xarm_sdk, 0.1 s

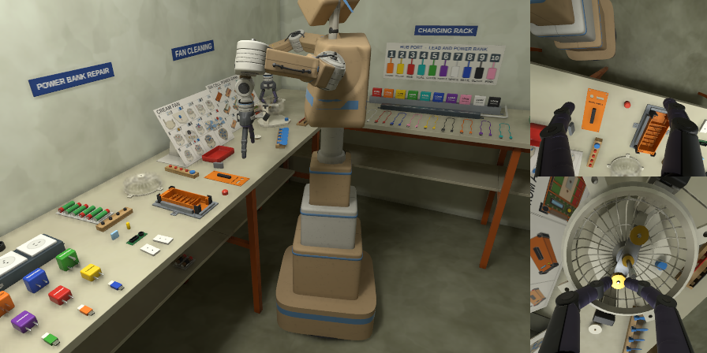R 391 -571 969, 0 0 -100, -98 -18 0, 16, tips 0 -17 144, 0 15 145. L 315 277 1049, 1 0 -100, 0 100 0, 126, tips 0 75 146, 0 -74 147. Base. Camera -13 1544 1587, 18 -87 -46, -98 -19 -4
right.set_servo_cartesian([390.7, -571.1, 968.9, 179.8, 0.2, -79.7])
right.set_gripper_position(106)
right.move_thumb(0.0, -16.8, 144.4)
right.move_index(0.0, 15.5, 144.5)
left.set_servo_cartesian([315.1, 276.7, 1049.3, -179.9, 0.3, 179.9])
left.set_gripper_position(850)
left.move_thumb(0.0, 74.6, 146.0)
left.move_index(0.0, -74.0, 146.6)
base.move(0.0, 0.0, 0.0)

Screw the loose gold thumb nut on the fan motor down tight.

right.set_servo_cartesian([390.6, -571.4, 969.0, 179.9, 0.1, -80.1])
right.set_gripper_position(0)
right.move_thumb(0.0, 11.3, 129.0)
right.move_index(0.0, -22.6, 120.3)
left.set_servo_cartesian([314.9, 276.6, 1049.2, -179.8, 0.3, 179.9])
